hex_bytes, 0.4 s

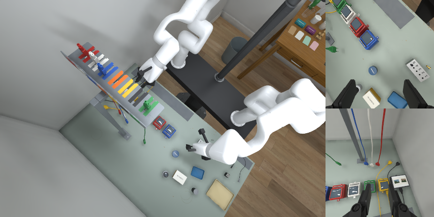R -32 804 396, -57 72 -40, -65 -9 76, 36. L 296 910 50, -27 94 21, 96 24 17, 89. Camera 1115, 11 95 29, 99 -11 0

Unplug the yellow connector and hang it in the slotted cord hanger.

49E99AAD191377E885987800800800800800800000
